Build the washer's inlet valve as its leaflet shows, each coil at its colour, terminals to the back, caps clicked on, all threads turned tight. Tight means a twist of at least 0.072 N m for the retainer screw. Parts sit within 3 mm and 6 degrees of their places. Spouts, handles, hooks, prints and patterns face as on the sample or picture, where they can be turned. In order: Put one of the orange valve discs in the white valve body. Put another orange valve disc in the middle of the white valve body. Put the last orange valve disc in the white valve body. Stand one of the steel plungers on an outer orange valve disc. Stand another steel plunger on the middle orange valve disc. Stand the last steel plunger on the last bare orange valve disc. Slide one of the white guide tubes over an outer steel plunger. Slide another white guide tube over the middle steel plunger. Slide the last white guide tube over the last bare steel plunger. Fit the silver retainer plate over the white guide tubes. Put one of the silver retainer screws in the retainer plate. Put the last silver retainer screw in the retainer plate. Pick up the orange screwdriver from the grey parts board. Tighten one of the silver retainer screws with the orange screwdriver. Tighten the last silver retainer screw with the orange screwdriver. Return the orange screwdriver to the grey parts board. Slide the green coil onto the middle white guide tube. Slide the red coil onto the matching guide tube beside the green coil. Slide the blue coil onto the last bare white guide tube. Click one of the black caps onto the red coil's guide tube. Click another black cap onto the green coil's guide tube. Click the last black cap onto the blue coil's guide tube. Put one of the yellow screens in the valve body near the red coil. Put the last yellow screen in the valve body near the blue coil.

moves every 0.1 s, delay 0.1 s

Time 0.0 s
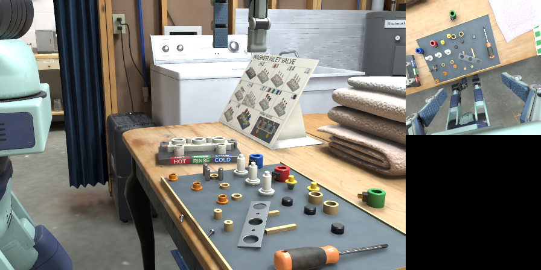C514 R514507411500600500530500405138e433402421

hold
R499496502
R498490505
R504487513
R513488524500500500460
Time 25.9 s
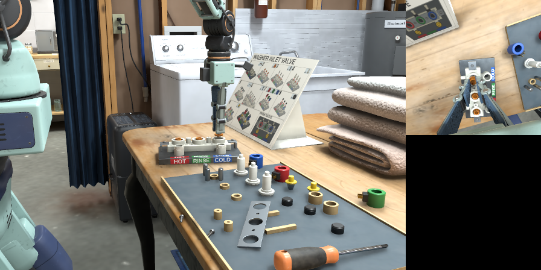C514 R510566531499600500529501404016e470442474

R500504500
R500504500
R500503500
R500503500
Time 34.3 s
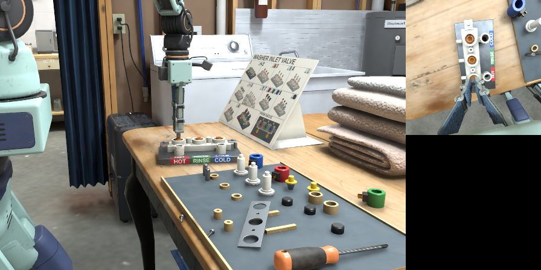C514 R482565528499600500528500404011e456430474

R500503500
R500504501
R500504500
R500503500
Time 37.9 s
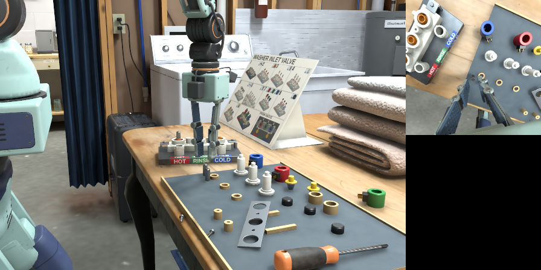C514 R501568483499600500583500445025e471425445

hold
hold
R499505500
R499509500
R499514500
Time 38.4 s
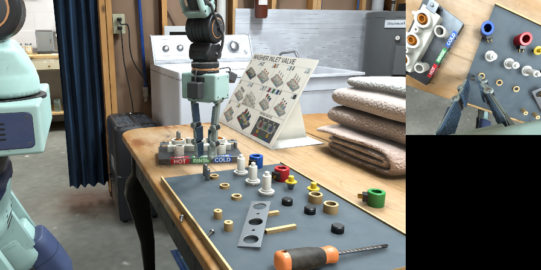C514 R500570483499600500583500445025e472426446

R500517500501500500500
R500514500
R500508500
R500503500
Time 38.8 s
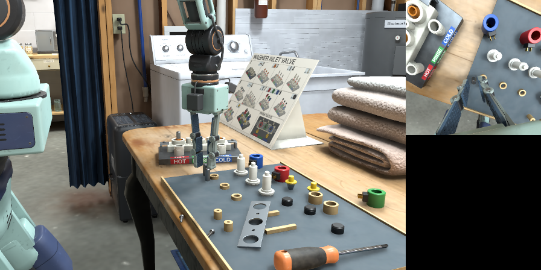C514 R500576483499600500583501445025e474429448

hold
hold
R500500500500500500484
hold
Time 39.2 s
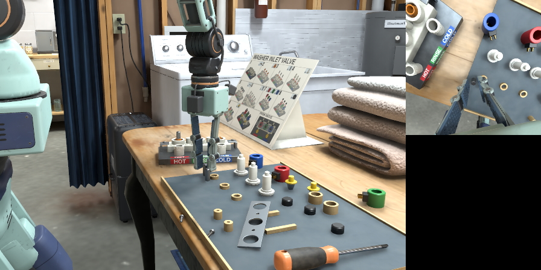C514 R500576483499600500583501445025e475429448

hold
hold
hold
hold
R500499500500500500497
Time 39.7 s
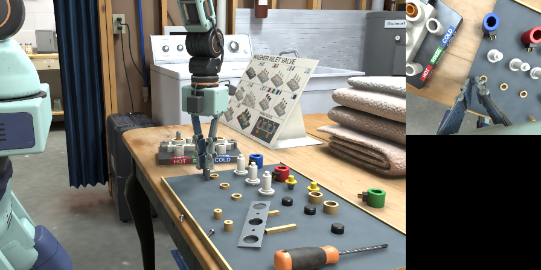C514 R500576483499600500583501445011e475429448

R500492500
R500482502
R499470509
R498463518
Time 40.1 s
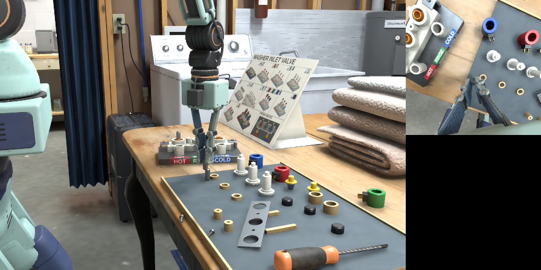C514 R500569485499600500583501445011e471425446

R497466530
R496477540e493498510
R496487549
R495494553
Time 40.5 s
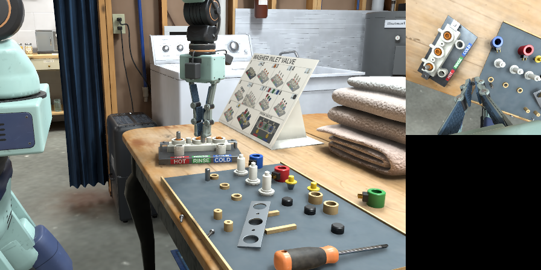C514 R499558501499600500583501445011e467423450

R494499555
R495502553
R496506547
R497510539
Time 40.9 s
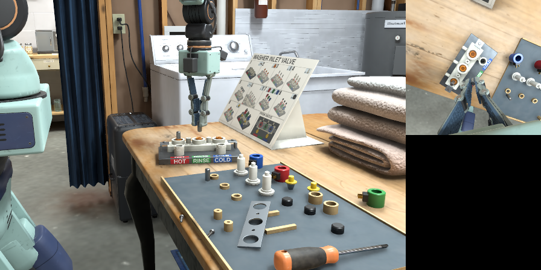C514 R496559524499600500583501445011e468431464

R498511522
R499509508
R501506501
hold
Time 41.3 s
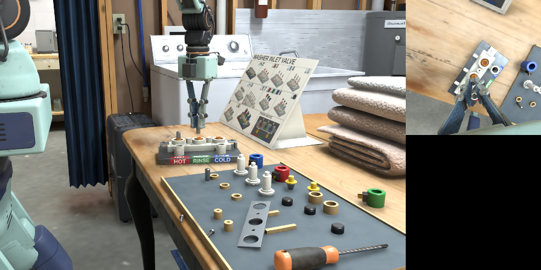C514 R495563530499600500583501445011e468435468

R500502499
hold
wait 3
R500501500
R501503499501500501500
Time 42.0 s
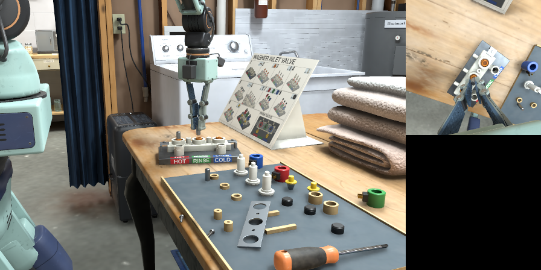C514 R495563529499600500583501445011e468435468

R501505499
R501504499
R500503500
R500503500
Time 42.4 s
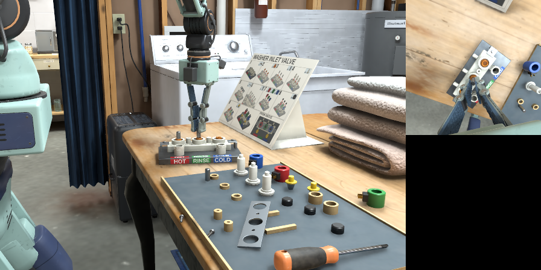C514 R496565529498600501583502445011e470436468

R500503500
R500504500
R500504500
R500503500
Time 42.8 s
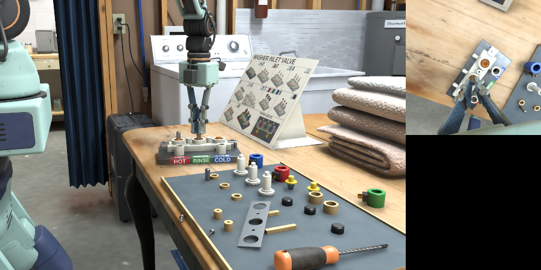C514 R496567529498600501583502445011e470437469

R500502500
R500502500
R500502500
hold
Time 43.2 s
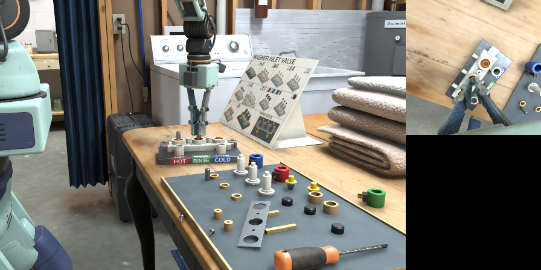C514 R496568529498600501583502445011e470438469

hold
R500501500500500500509
hold
hold
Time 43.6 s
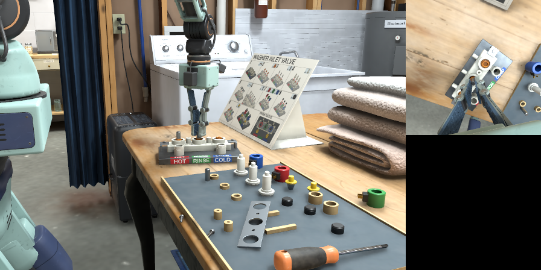C514 R496568529498600501583502445018e470438469

hold
R500497500
R500491500
R500485498
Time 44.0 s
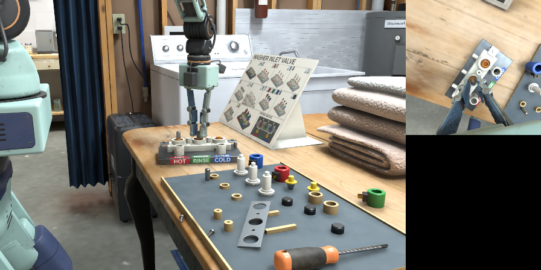C514 R496567529498600501583502445020e470437468

R501482489
R503483477
R504488462
R505493452500500500505
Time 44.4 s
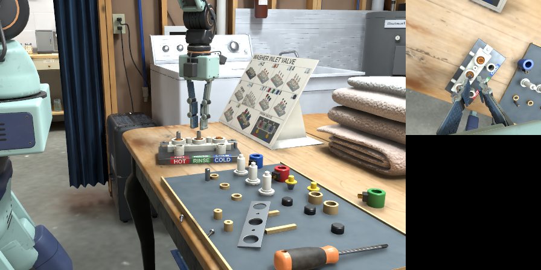C514 R497560522499600501583502445020e468429461

R505497448
R505499447
R505501447499500500500
R506502447e501490472
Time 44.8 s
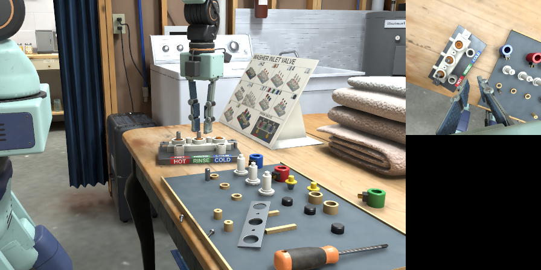C514 R499559500499600502583502445025e467422448

R505506448e503493473
R505510453e503497479
R504516464499500500500e507503488
R503519477e510507496
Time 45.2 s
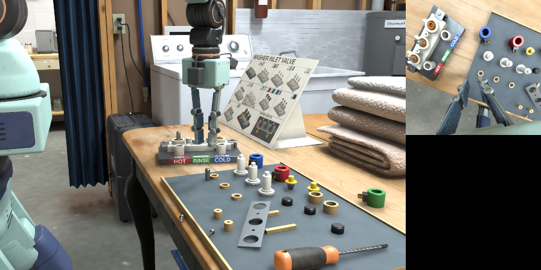C514 R502562478499600502583502445025e469421438

R501517489e509508502
R500511498499500500500e506507504
R500506501e503504504
hold
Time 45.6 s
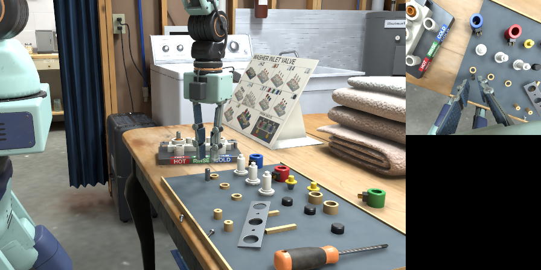C514 R502568475499600501583501445025e472423439

hold
R500500500
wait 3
R499504500
R499509500
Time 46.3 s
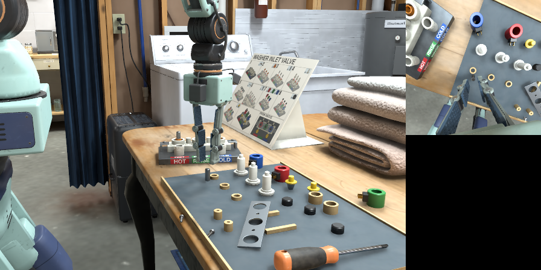C514 R502569474499600500583501445025e472424440

R500514500
R500516500
R500513500
R500508500
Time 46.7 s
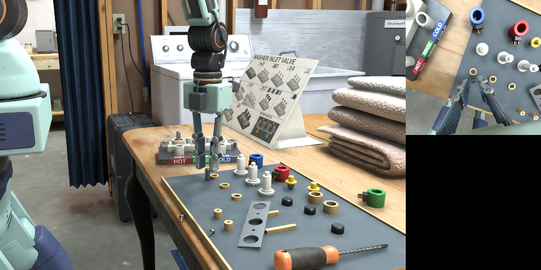C514 R502575474499600500583501445025e475428442

R500504500
hold
hold
R500500500500500500484
hold
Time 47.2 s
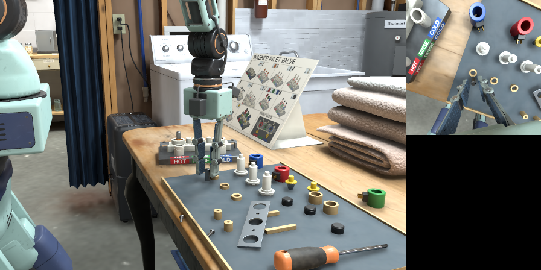C514 R502576474499600500583501445025e476428443

hold
hold
R500498500
R500491500
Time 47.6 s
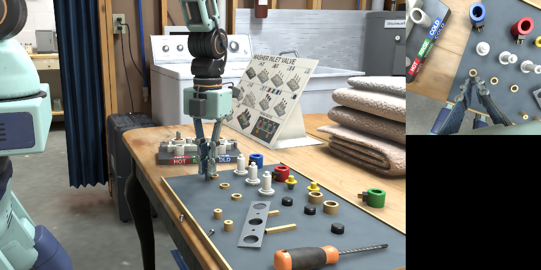C514 R502576474499600500583501445011e476428443

R500483502500500500497
R500473508
R502467515
R505468526
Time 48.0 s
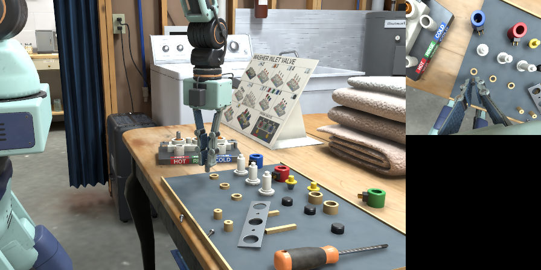C514 R502567477499600500583501445011e470422440

R506475537
R507483547
R507490552
R508495554
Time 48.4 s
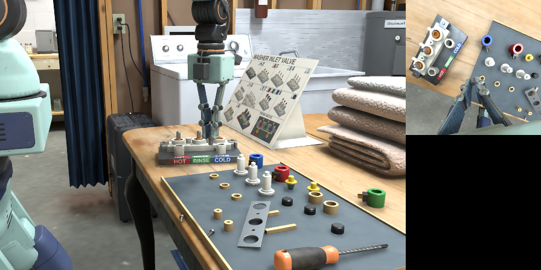C514 R505557497499600500583501445011e469424447

R508499554
R509502555
R509504554
R507508547
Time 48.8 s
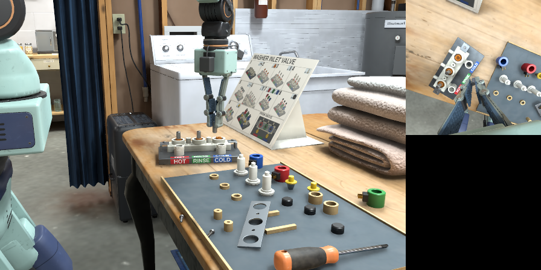C514 R508557517498600500583501445011e473434461

R505511537
R504512521
R502510509
R501506501
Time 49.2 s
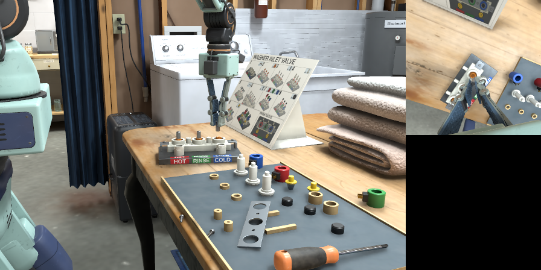C514 R510562531498600499583501445011e474442468

R500503500
hold
R500501499
hold
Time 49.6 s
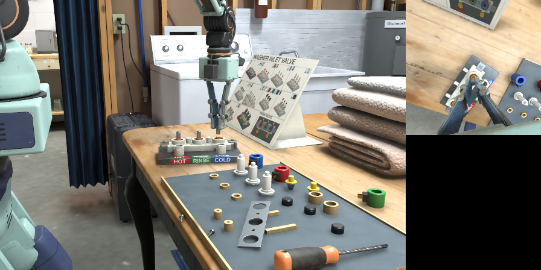C514 R510563531499600500583501445011e474442468

hold
hold
hold
R501502500
R502504500
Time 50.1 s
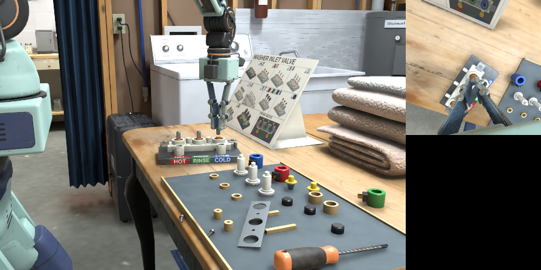C514 R510563531499600500583501445011e475442468

R502505500501499500500
R501504500
R500503500500500500500
R500503500
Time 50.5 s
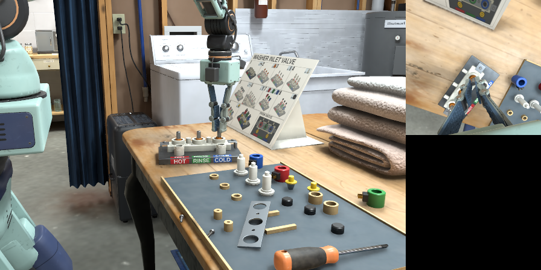C514 R510565531499600501584502445011e475443468

R500503500
R500504500
R500504500
R500503500
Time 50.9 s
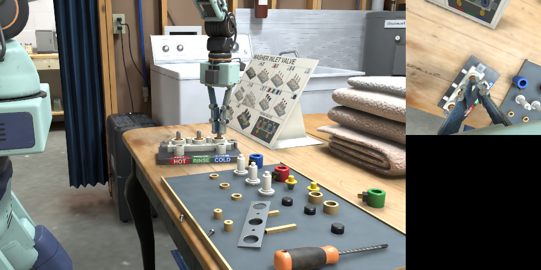C514 R510567531499600501584501445011e476444469

R500502500
R500502500
hold
hold
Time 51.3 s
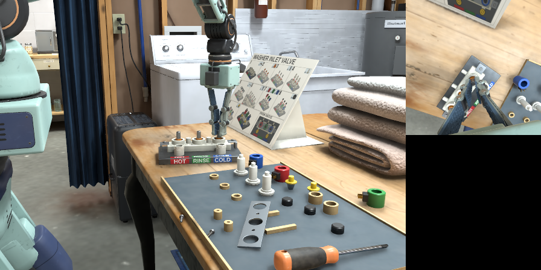C514 R510568531499600501584501445011e476444469

R500500500500500500509
hold
hold
hold
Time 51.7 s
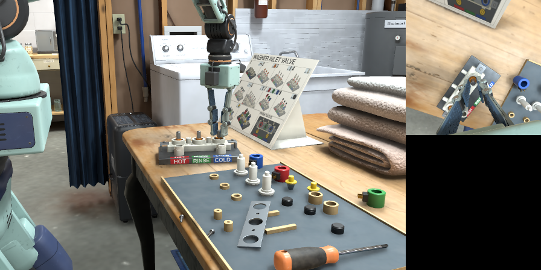C514 R510568531499600501584501445020e476444469

hold
R500495500
R500488500
R501480494
R503475486
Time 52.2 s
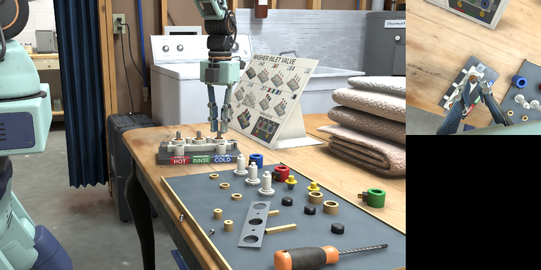C514 R511563530499600501584501445020e475441467

R507478473
R511484460500500501512e502481470
R513490452e504483467
R513494451e502485469
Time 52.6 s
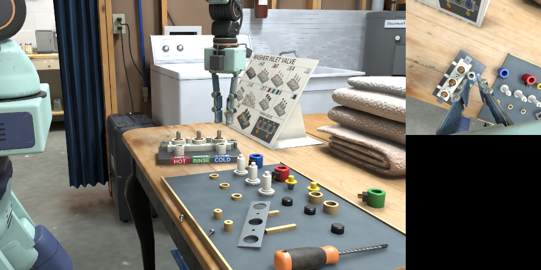C514 R515555514499600501584502445032e475433455

R513497449499500500500e501487471
R514499449e501490472
R514501449e502492472
R513502451
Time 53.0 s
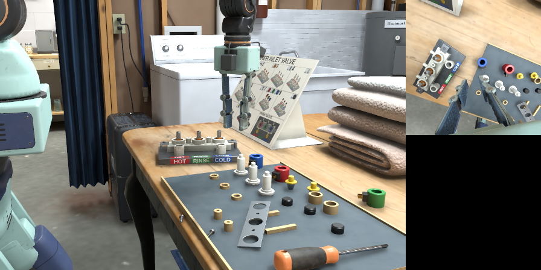C514 R521555492499600501584502445032e475428443

R512503451
R512506452499500500500
R511510460
R508514472
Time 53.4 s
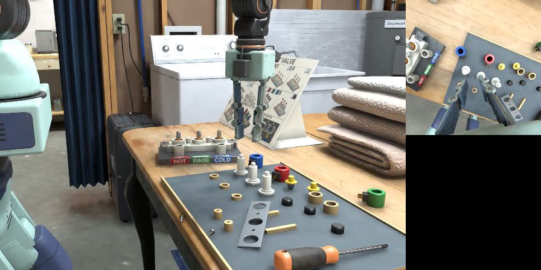C514 R527557473499600501584501445032e477427432

R504515485
R501513494
R500508500
hold
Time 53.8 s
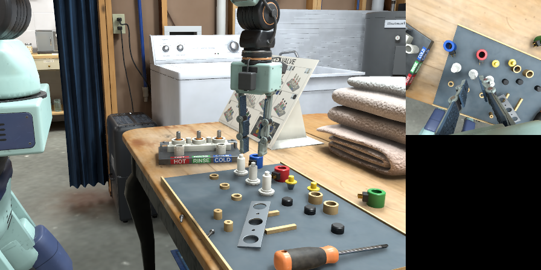C514 R528563469499600501584501445032e479429431

R500501500
hold
hold
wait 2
R500506500
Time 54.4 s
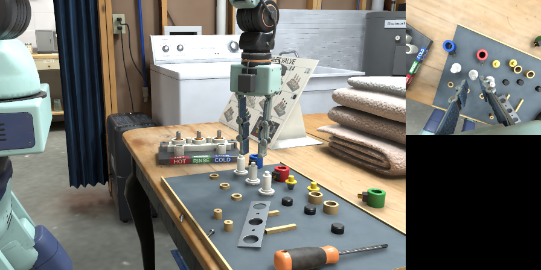C514 R528563469499600500584501445032e479429432

R500513501
R501519501
R501522501
R500519500
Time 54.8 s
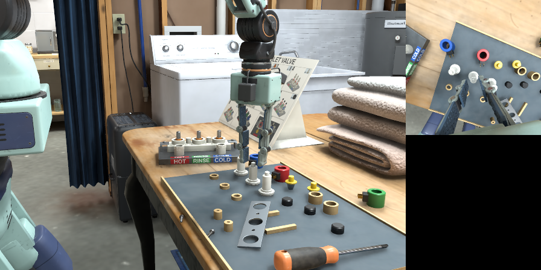C514 R528570469499600500584501445032e483434433

R500512500
hold
R500502500
hold
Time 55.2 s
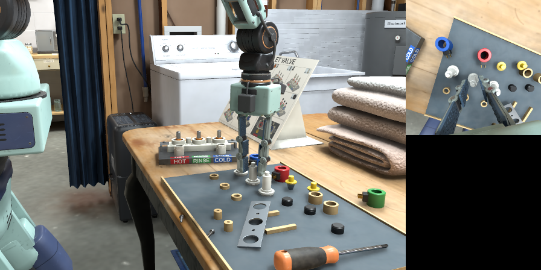C514 R528574469499600500584501445032e484435434

R500500500500500500483
hold
hold
hold
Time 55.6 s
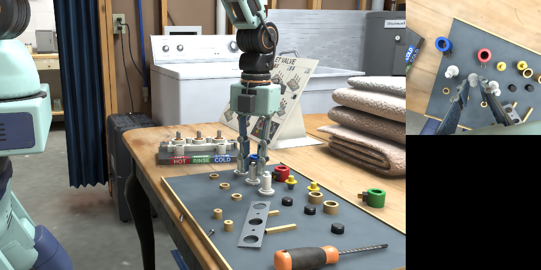C514 R528574469499600500584501445019e484435434

hold
hold
R500496500
R500489500
R498477503
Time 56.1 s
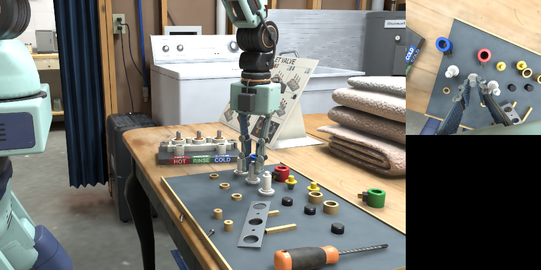C514 R528572469499600500584501445018e483434434

R495465507
R490461513
R484464520
R478470528
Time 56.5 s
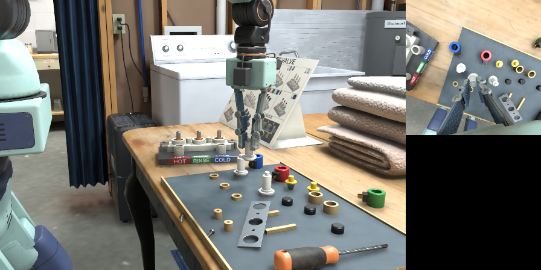C514 R522554476499600500584501445018e474425434

R473477535
R470485539
R469490541
R468495542e491498518
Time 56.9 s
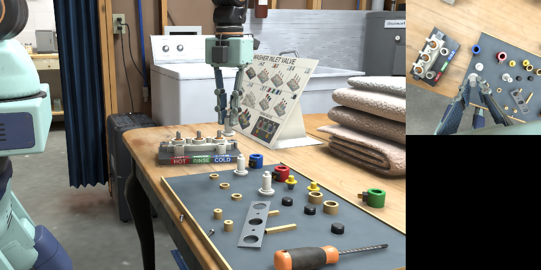C514 R509548493499600500584501445018e467420441

R467498543
R467500543
R468501543
R468503542501501500500
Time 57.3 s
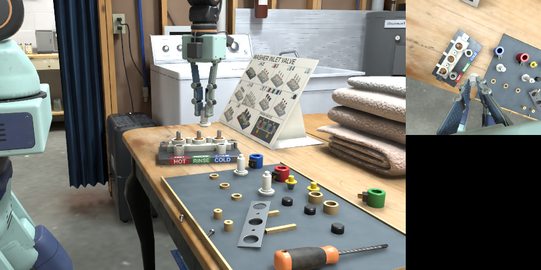C514 R496548509499600500584501445018e463421451

R468505541
R470508538
R476512532
R484513522
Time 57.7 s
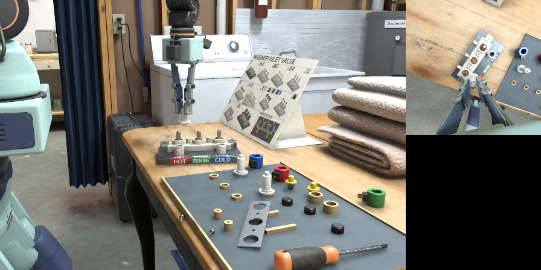C514 R483552525499600500583501444018e460424462

R493512510
R498508503
R500504500
R500502499
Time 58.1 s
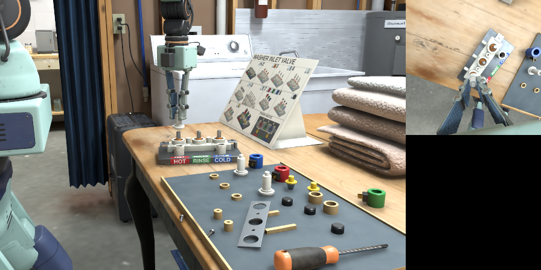C514 R481555528499600500583501444018e461426465

hold
R500500500
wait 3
R500501500
R499503500
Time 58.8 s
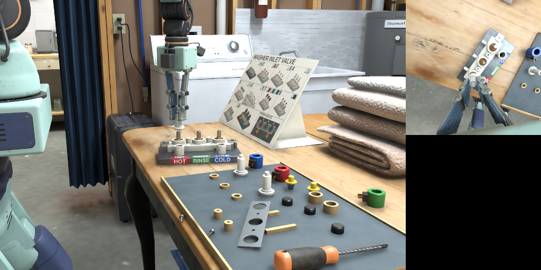C514 R481556527499600500583501444018e461426465

R499504500500500501500
R499504500
R500503500
R500503500
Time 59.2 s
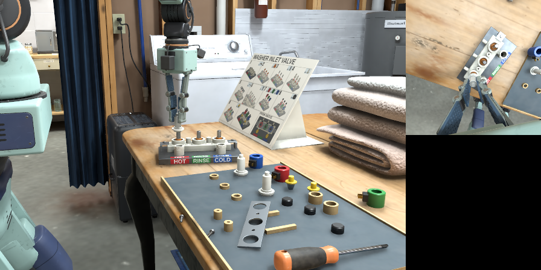C514 R481557527498600500583502444018e462427466

R500504500
R500505500
R500505500
R500505500
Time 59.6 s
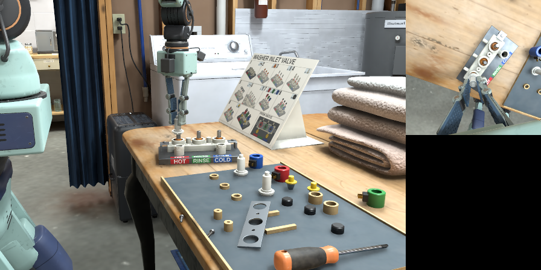C514 R481559527498600500583502444018e462428466

R500505500
R500506500
R500506500
R500506500
